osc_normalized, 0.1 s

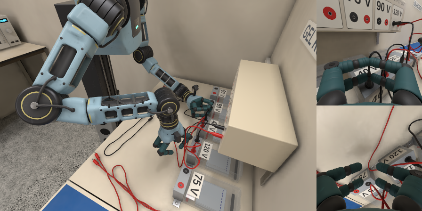R 276 -342 88, 15 0 -99, 84 53 13, 25, tips 19 -20 109, 19 20 109, -19 20 109, -19 -20 109. L 436 -155 102, 54 -84 1, -84 -54 -1, 0, tips 19 5 107, 19 -6 107, -19 -10 107, -19 10 107. Base. Camera 249 -698 580, -6 78 -63, 100 7 -2

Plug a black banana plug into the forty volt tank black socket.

[0.000, 0.000, 0.000, 0.000, 0.000, 0.000, 0.55, 0.000, 0.000, 0.000, 0.000, 0.000, 0.000, 0.000, 0.000, 0.000, 0.000, 0.000, 0.000, 0.000, 0.000, 0.000, 0.000, 0.000, 0.000, 1.00, 0.000, 0.000, 0.000, 0.000, 0.000, 0.000, 0.000, 0.000, 0.000, 0.000, 0.000, 0.000, 0.000, 0.000, 0.000]
